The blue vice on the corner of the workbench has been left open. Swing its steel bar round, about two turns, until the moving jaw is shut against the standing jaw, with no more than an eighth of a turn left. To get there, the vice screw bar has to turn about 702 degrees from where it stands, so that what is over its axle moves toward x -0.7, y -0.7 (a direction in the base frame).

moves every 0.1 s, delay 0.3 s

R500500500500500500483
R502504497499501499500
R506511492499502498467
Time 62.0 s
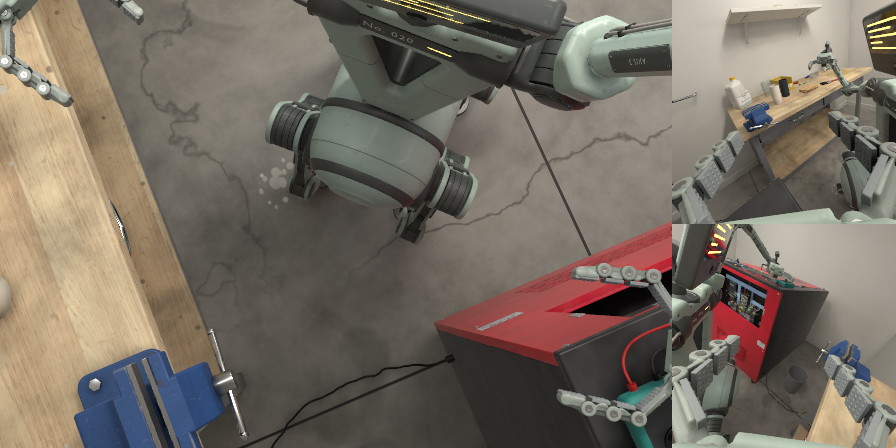C583 R432677319578522441442491419116e398740392 L558669242402514516516501599116e586626303

R510521485498503496500
R515530479497505495460
R519536474497506494464
R521538471498507493461
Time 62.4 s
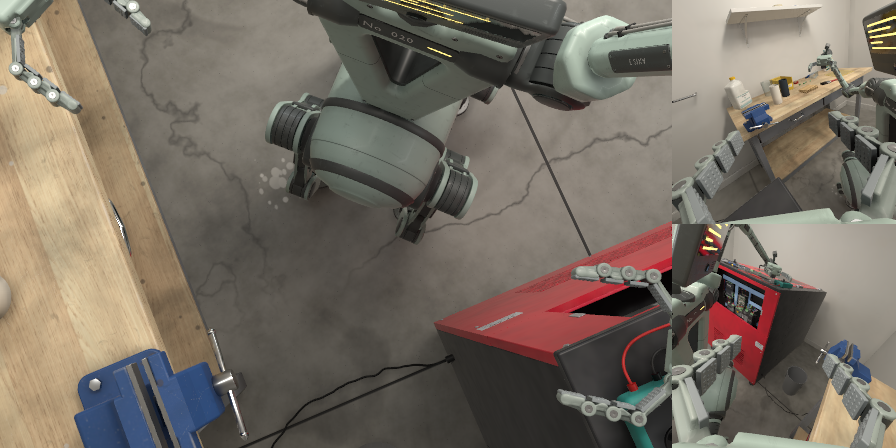C583 R434681317577519439440491421108e399743391 L558669242402514516516501599116e586626303

R522537469498507494500
R522536468499507494474
R523536467500508494500
R524535466502508495472
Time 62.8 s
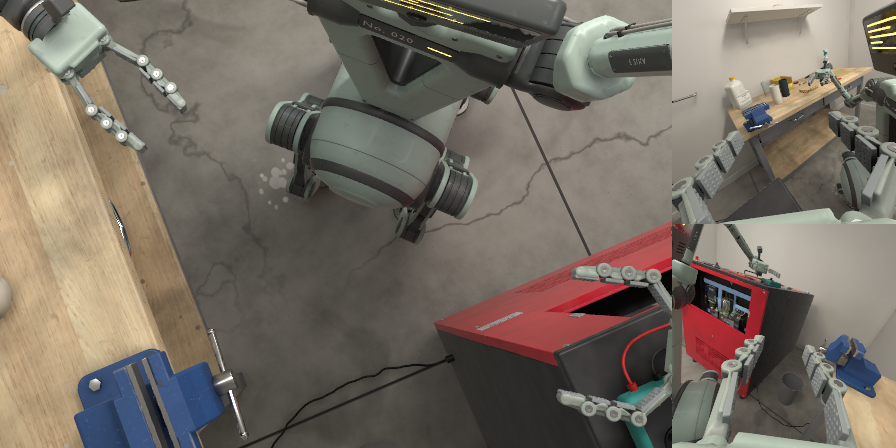C583 R443696305572509432432494427052e409761390 L558669242402514516516501599116e586626303

R524533464503507496500
R524531463504507496474
R525530462505508496500
R526528462507508497500
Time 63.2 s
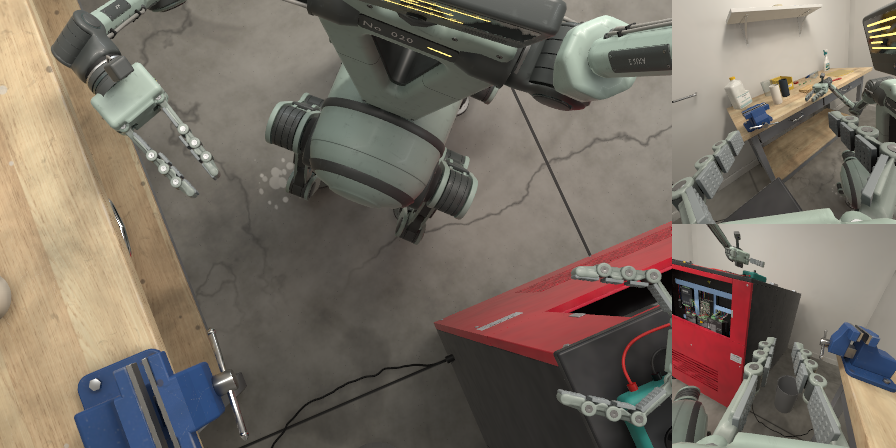C583 R453712290565504424424500435020e420773392 L558669242402514516516501599116e586626304

R526525461509508497500
R525523459510508498500e490499465
R525520458511509498500e500508449
R525517458512509499500e509513439
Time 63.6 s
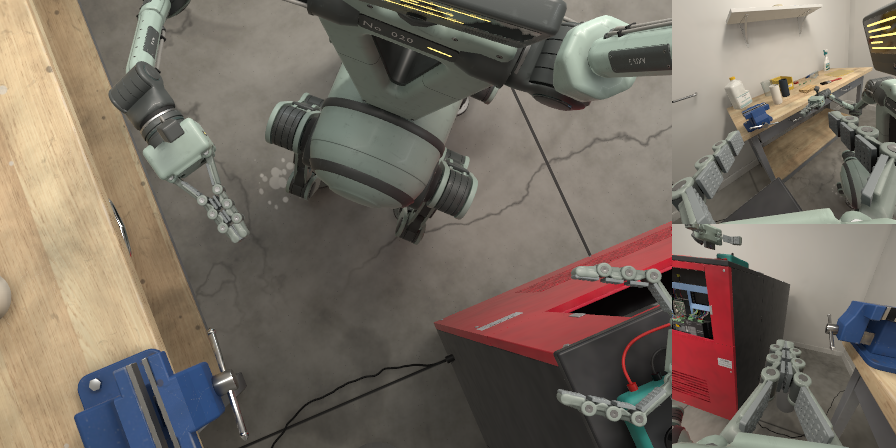C583 R465724273557507418418510444000e421774390 L558669242402514516516501599116e586626304

R525514458513509499500
R524510458514510500500
R522507460515510501500
R520505461515511501500
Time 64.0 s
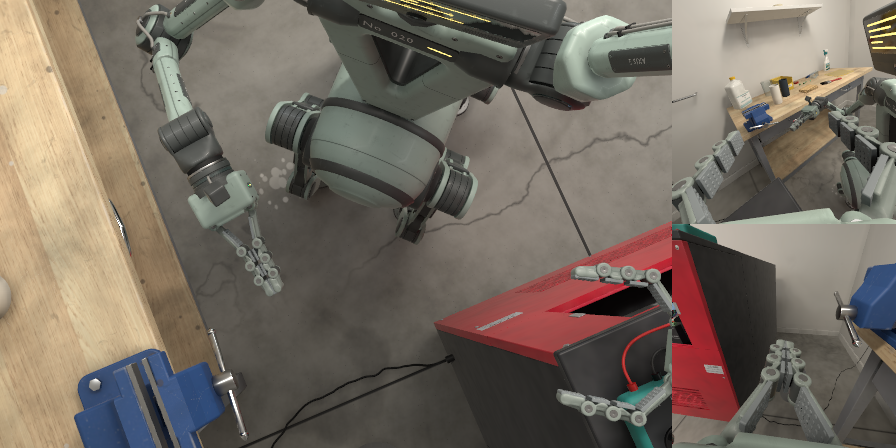C583 R476732255547519414412521457000e421777369 L558669242402514516516501599116e586626304

R518502463515512501500
R517500465515512502500
R514498467514513503500
R512496469513514504500e516465448
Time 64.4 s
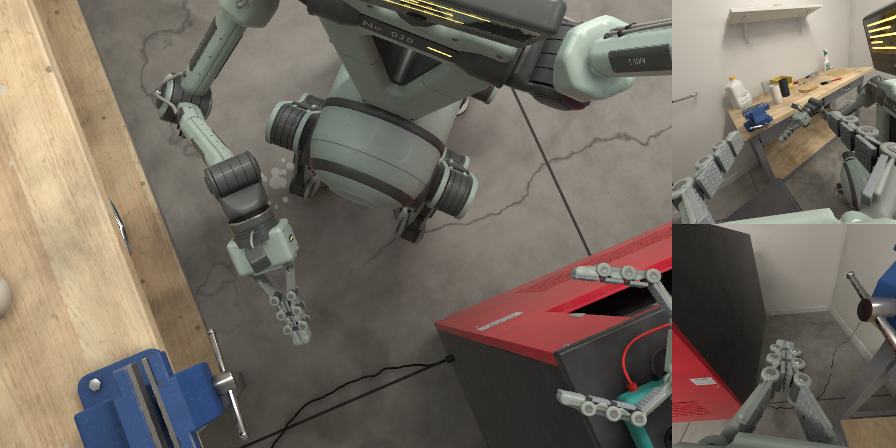C583 R486735237533537413407528476000e431777339 L558669242402515516516501599116e586626304

R510495473511515504500e505456454
R506494476510516505500e501451460
R503494479508517506500e502451466
R501493482506517506500e504452471
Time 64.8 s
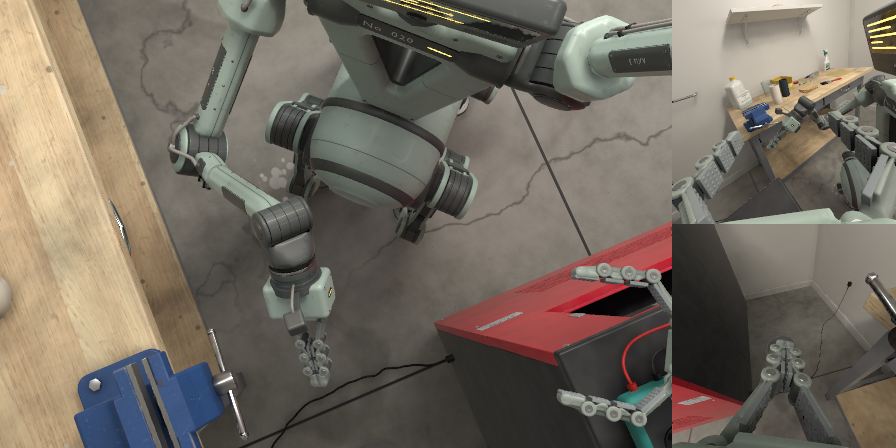C583 R493733223515555418403526500000e440765313 L558669242402514516516501599116e586626304

R499494485504517506500e505455476
R497495488502517507500e505457481
R496496491501517508500e507459484
R494497494500517508500e508462487
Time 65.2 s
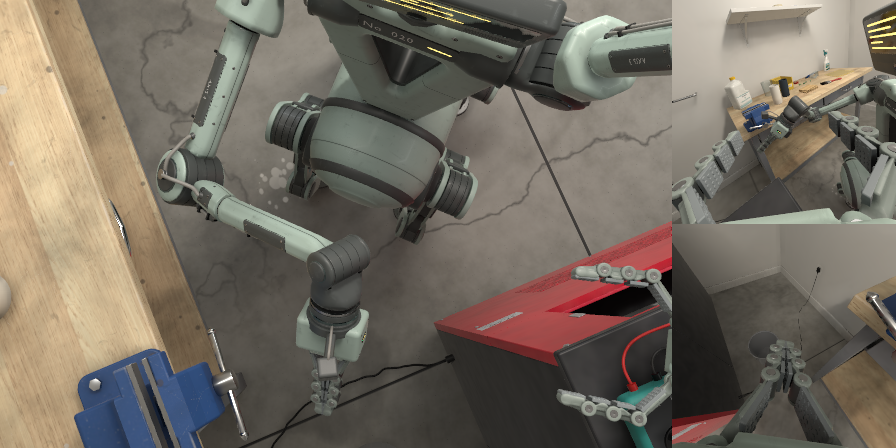C583 R494731215489564424405516528000e442744297 L558669242402514516516501599116e586626304

R494498496499516507500e511468489
R493498497498515507500e510473492
R494499499498511506500e509479494
R496500500498508504500e507486496
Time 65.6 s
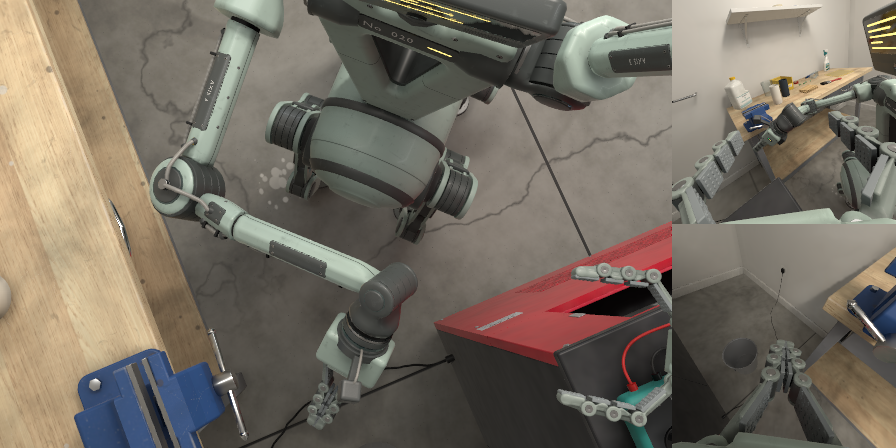C583 R492729211462562431414505552000e445726290 L558669242402514516516501599116e586626303

R498500500499504502500e504493498
R499500500500501501500
hold
R500501500500500500500
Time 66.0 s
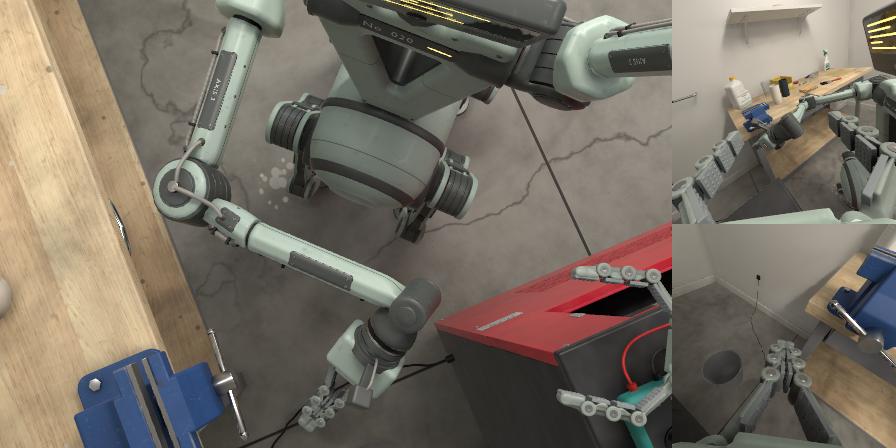C583 R490729210447556437424500565000e449717287 L558669242402514516516501599116e586626303

hold
R489503499e488494504
R472508499e471482510
R458512499e461476515
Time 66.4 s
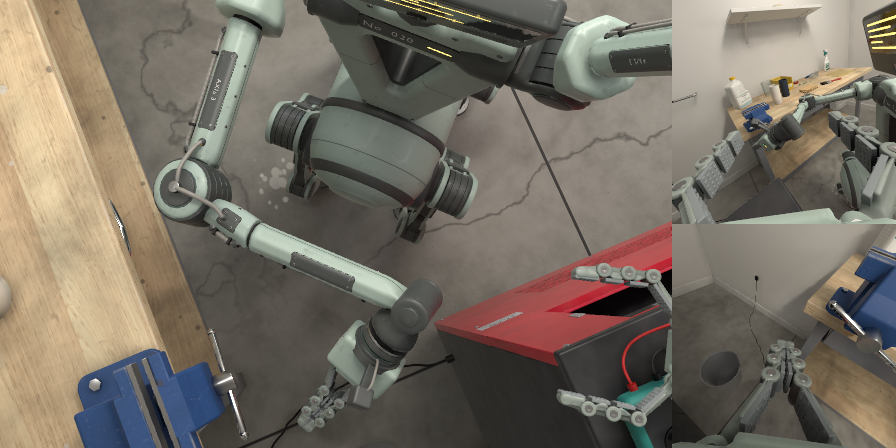C583 R490729210446556437424500565000e449716287 L558669242402514516516501599116e586626303

R454513499e461475519 Le500500500
R462505495e472473516
R476493490500499500500e485474511
R489479489498499502500e498476504
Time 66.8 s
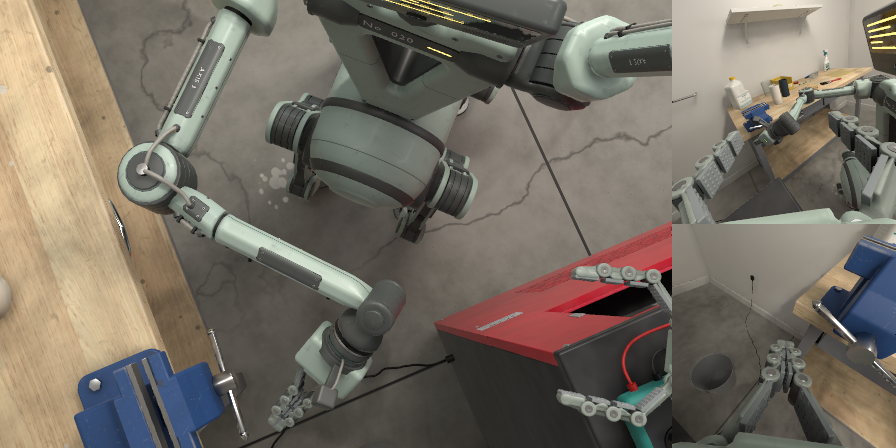C583 R476733210446556437424500565000e439710291 L558669242402514516516501599116e586626303

R498471494497499503500
R500464502496500503500e503478502
R498459510496502504500e501467507
R491456522495506504500e499457513
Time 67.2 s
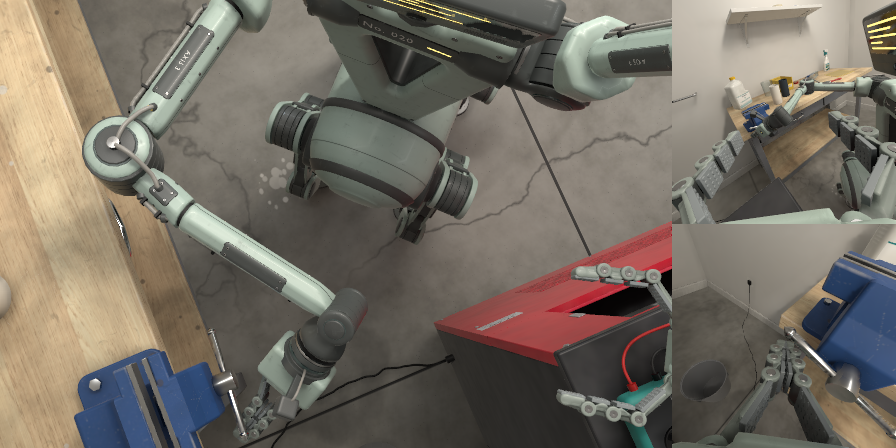C583 R467728206446553435423500564000e431699296 L558669242402514516516501599116e586627303

R486461535496509503500e496452520
R480475543497511502500e494453525
R475490548499512501500e492457528
R474509547502511499500e492466527
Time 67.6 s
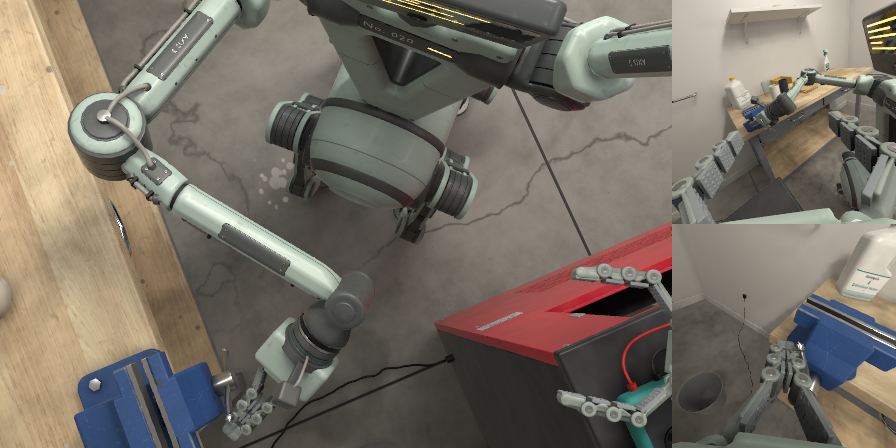C583 R466712213440546435427500568000e432686299 L558669242402514516516501599116e586627303

R473524544503511497500e494473524
R479541532505509495500e494491512
R485551518506506494500e491511499
R495554500505501494500e493522490
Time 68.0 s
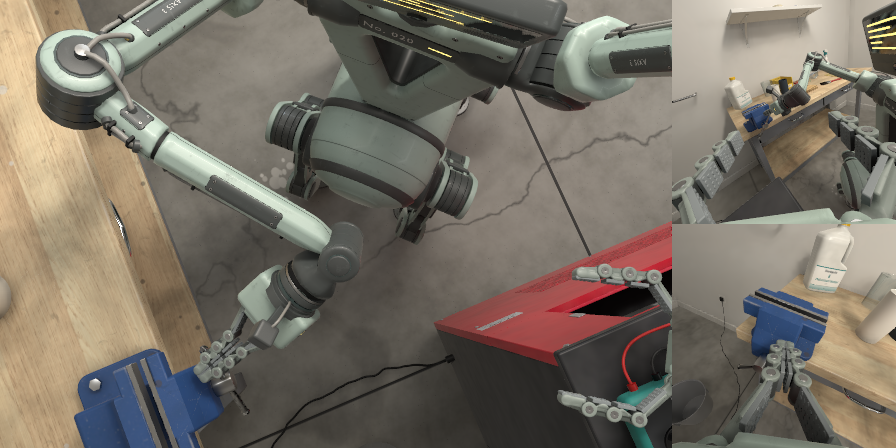C583 R456711232431546444438501578000e429668310 L558669242402514516516501599116e586626303

R503555485506497494500e499526484
R512545471505493495500
R518532460504490496500
R522517455502489498500
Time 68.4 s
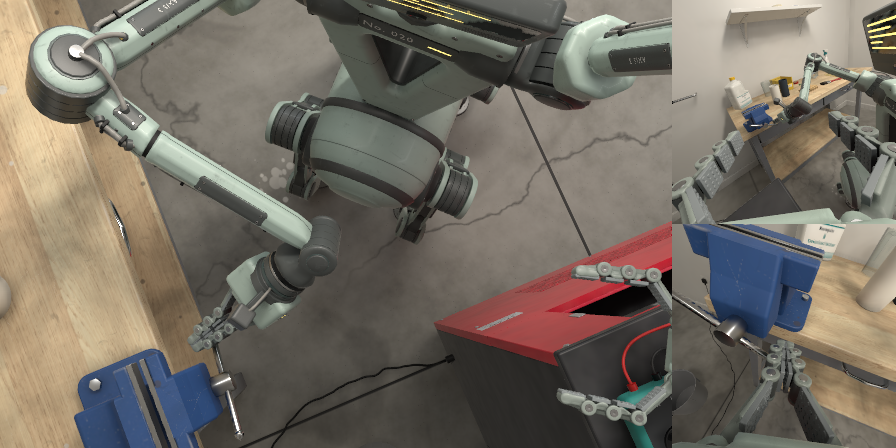C583 R451731237432555451442501582000e426669312 L558669242402514516516501599116e586626303

R524502452500488500500
R523483455498488502500
R520466462496490503500
R515455475494493504500e514482500
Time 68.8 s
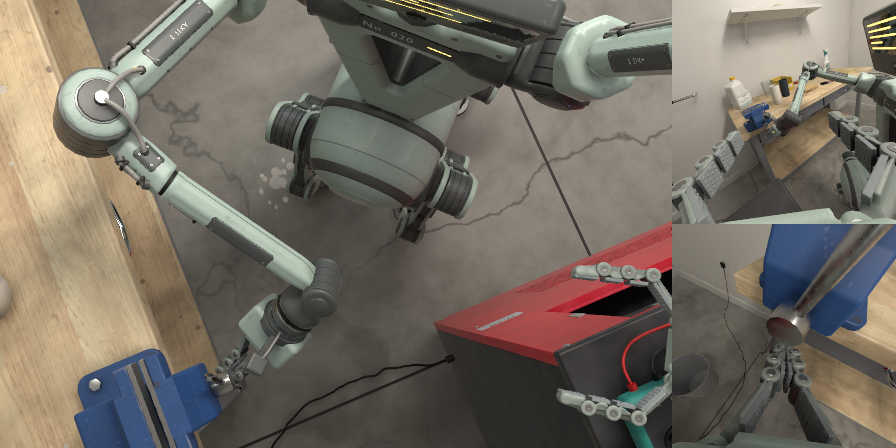C583 R458742220441560446432500573000e430678303 L558669242402515516516501599116e586627304

R510448488493496505500e510476506
R501446504494501505500e504474512
R492448519495505505500
R485459533496508504500
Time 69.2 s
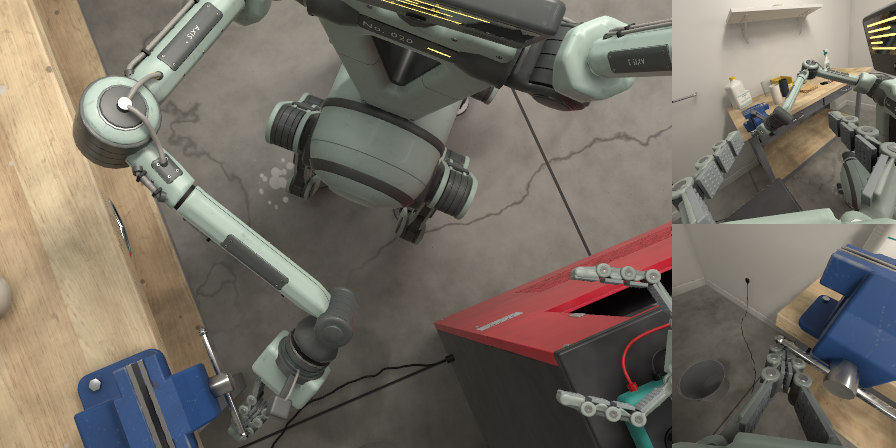C583 R466728206446553435423500564000e437675300 L558669242402514516516501599116e586627304

R479471543497510503500
R475489548499512501500
R473506549500513499500
R473523543502511498500e481503513
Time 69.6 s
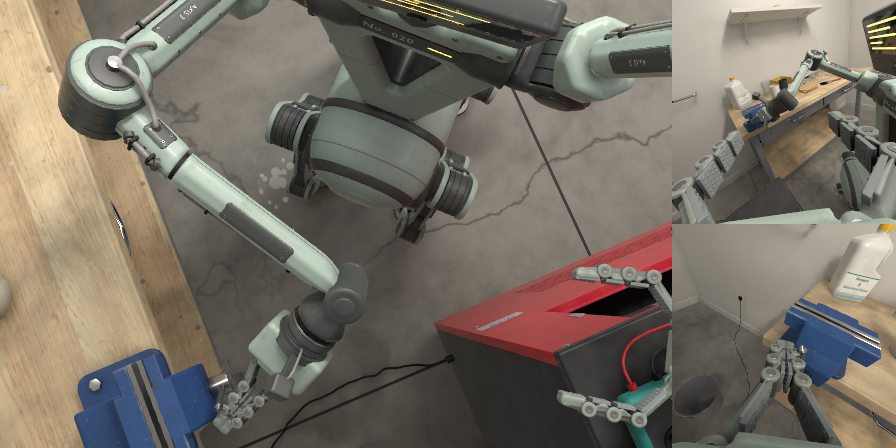C583 R463709216438546436428500570000e437665306 L558669242402514516516501599116e586627303

R477539535505509496500e482510507
R485550519505506494500e486519497
R492555504505502494500e490525490
R502554488506498494500e497526484
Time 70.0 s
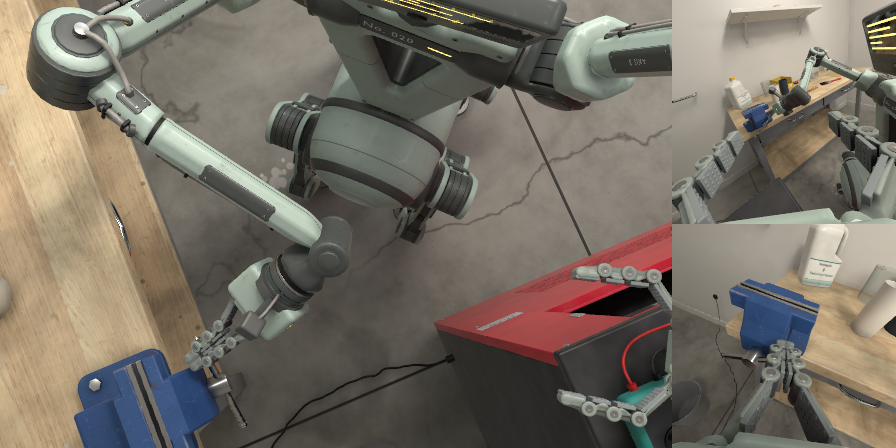C583 R453714234430547446439501579000e429663314 L558669242402514516516501599116e586627303

R509548474506494495500e504525481
R516534463504491496500e509523480
R521520456502489497500e512522480
R523505454501488499500
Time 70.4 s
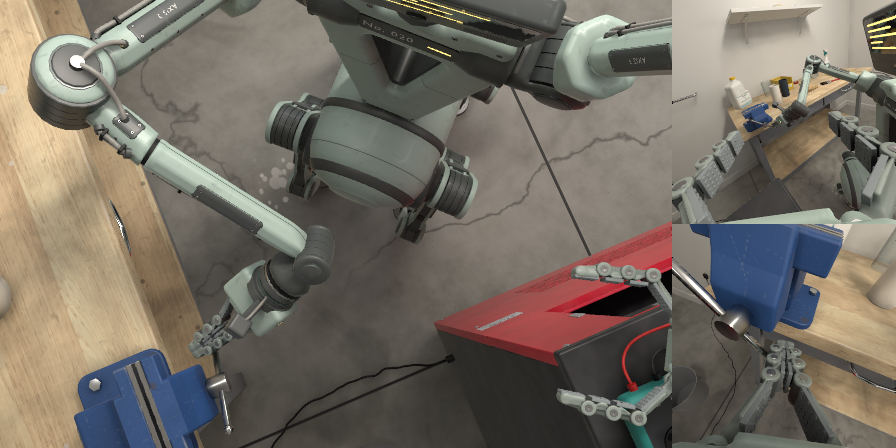C583 R451735233434557451441500580000e425672310 L558669242402514516516501599116e586626303

R522489457499489502500
R518478466497491502500
R513475477497494502500
R509477486497496502500
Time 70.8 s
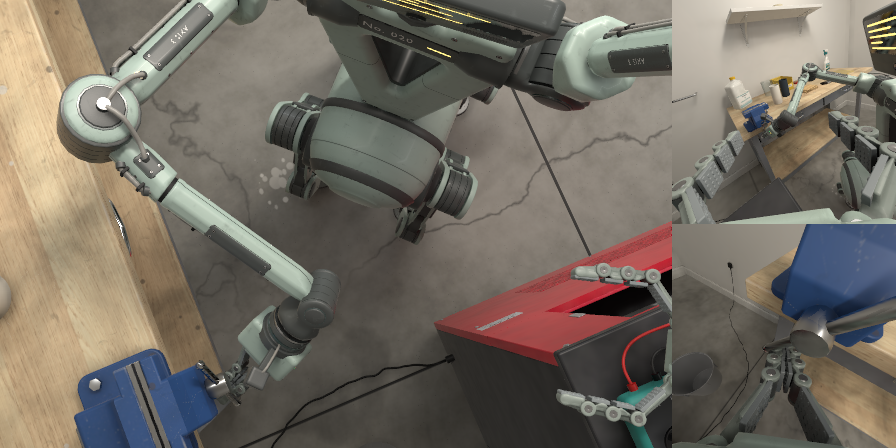C583 R459741215443560443429500570000e430680302 L558669242402515516516501599116e586627304

R507483492497497502500
R501489496
hold
R499499500
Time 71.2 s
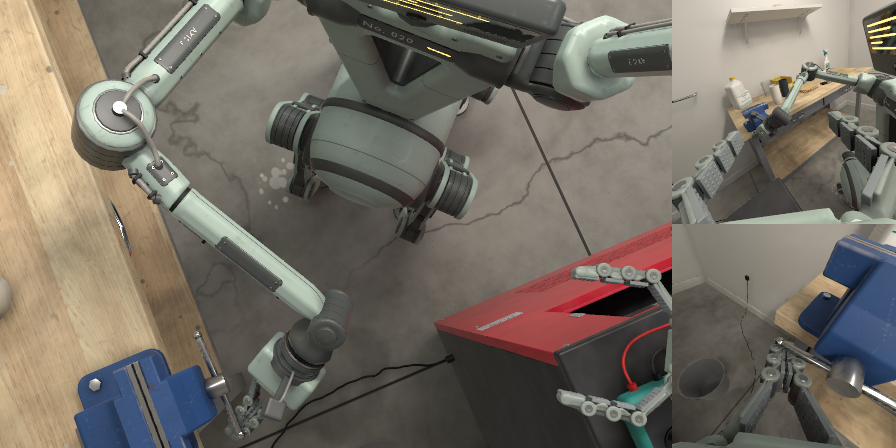C583 R464732206446556437424500565000e435678300 L558669242402514516516501599116e586627304

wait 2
R500498500
R500496499
R501493498499500501500
R501491498
R500500501500500500500
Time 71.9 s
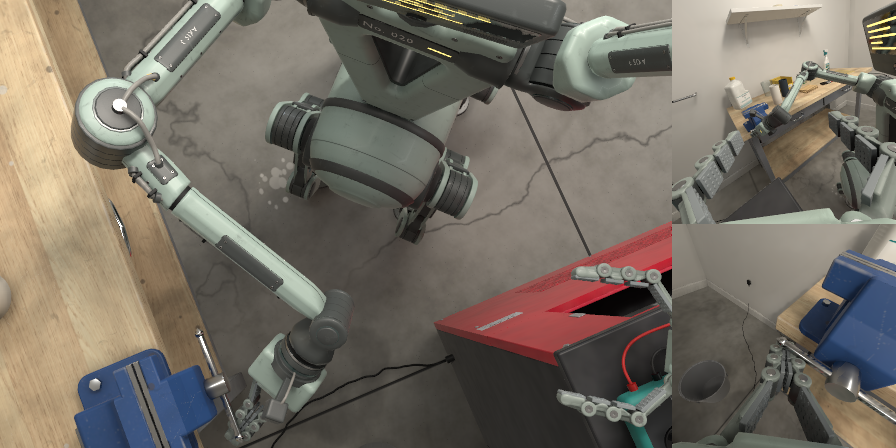C583 R464730206446554436423500564000e435677300 L558669242402514516516501599116e586627304

R499500501
hold
hold
hold
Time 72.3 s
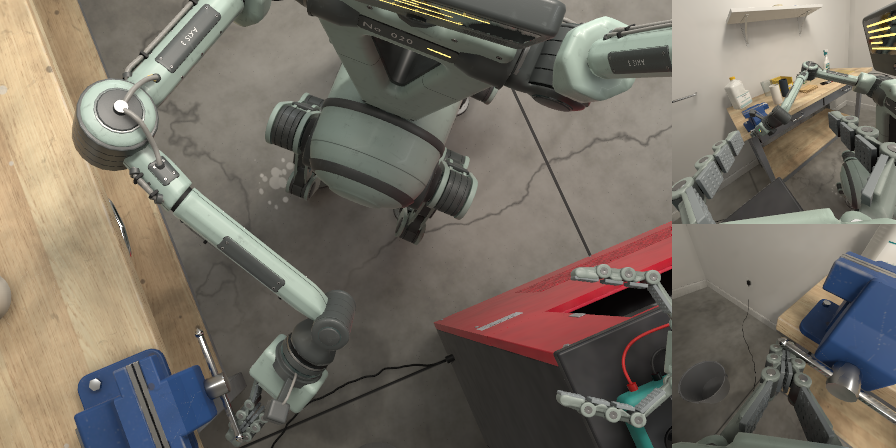C583 R465730205446554435423500564000e436677300 L558669242402514516516501599116e586627304

hold
R502505502
R507509504500500500520
R518507509
R527500514501500500540
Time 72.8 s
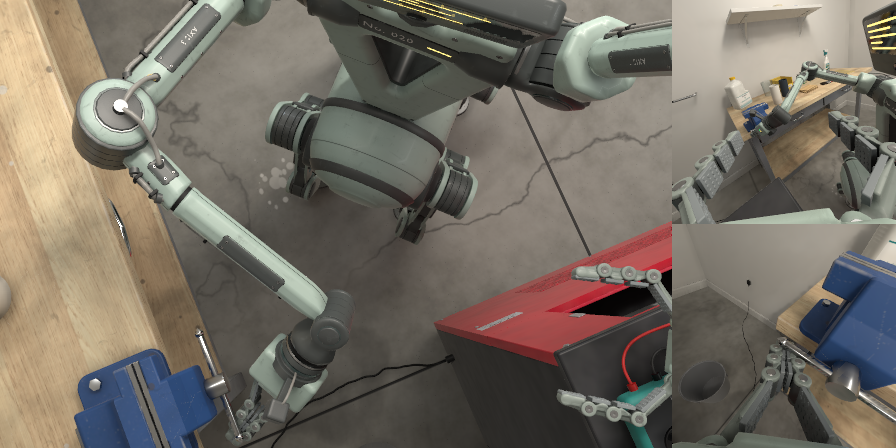C583 R465730206446554435423500564000e436677300 L558669242402514516516501599116e586627304

R531493519500500500540
R532491521500500500540
R531489523500500500540
R531486524501500500540e517486499
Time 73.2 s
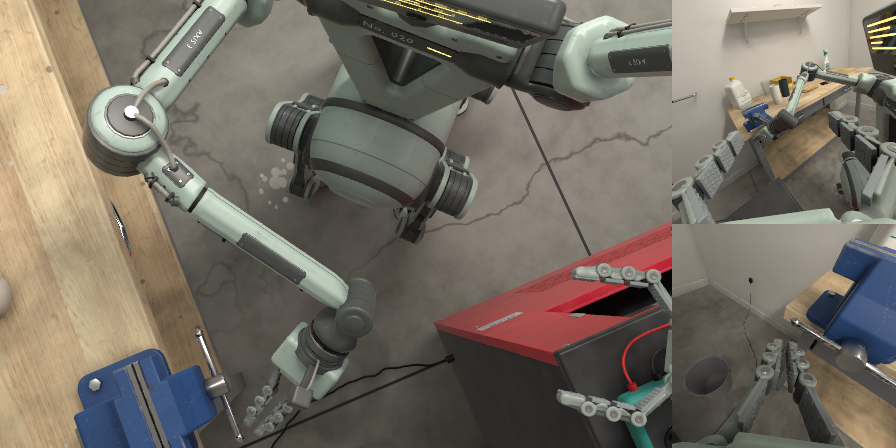C583 R473731210446554436423500564014e439677298 L558669242402514516516501599116e586627303

R527486524501500500540
R522488520500500500540
R512493511500501500539
hold
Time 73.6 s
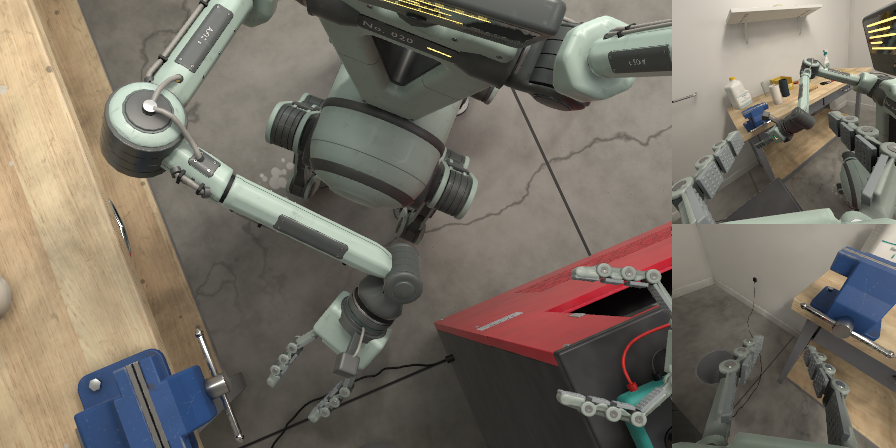C583 R487726221446554435423500564070e445673297 L558669242402514516516501599116e586627303

R500500500
hold
hold
hold
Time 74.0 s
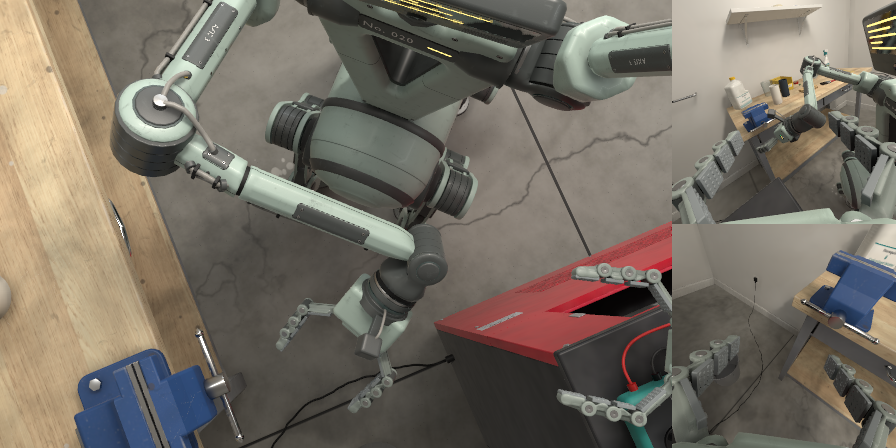C583 R492723225446554436423500564116e449670297 L558669242402514516516501599116e586627303

hold
hold
hold
hold
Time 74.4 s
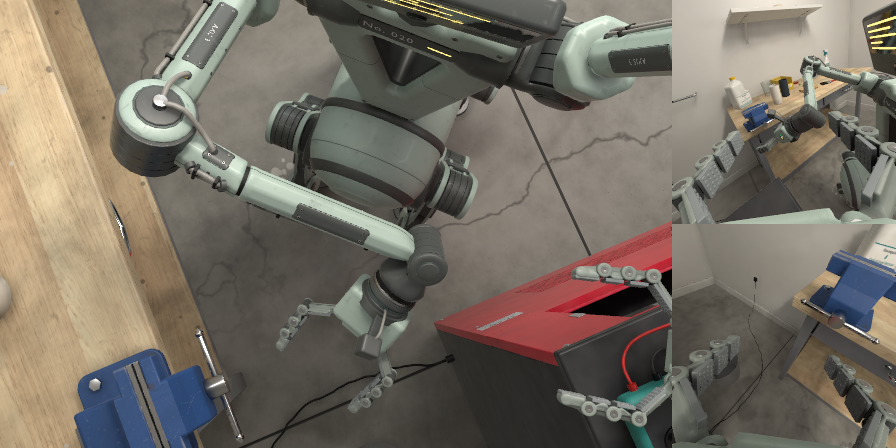C583 R492723225446554436423500564116e449670297 L558669242402514516516501599116e586627303

hold
hold
hold
hold
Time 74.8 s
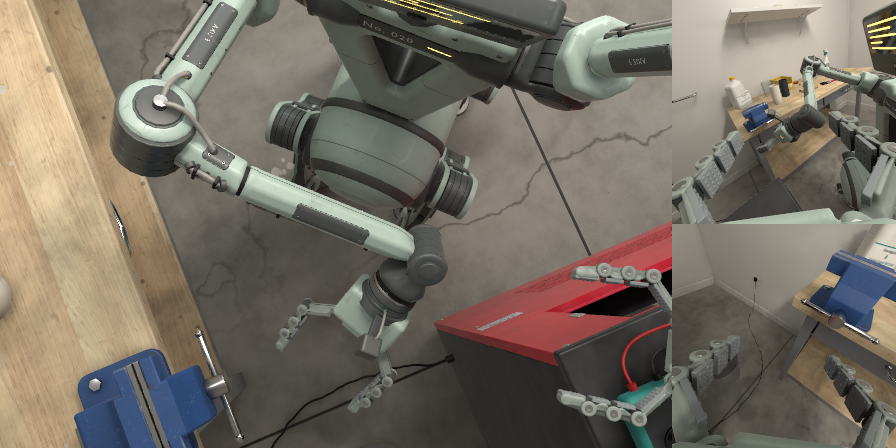C583 R492723225446554436423500564116e449670297 L558669242402514516516501599116e586627304

done
